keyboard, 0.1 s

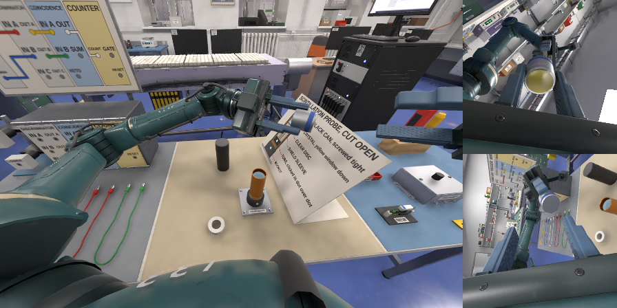R 230 103 194, -83 21 52, 42 84 34, 60. L 128 145 269, 85 -3 -53, 34 -74 58, 37. Base. Head 18 41. Camera 498, 0 66 75, 100 0 0

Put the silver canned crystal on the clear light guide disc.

R> a1 w2 L> d7 r5 s5 k1 l2 x9
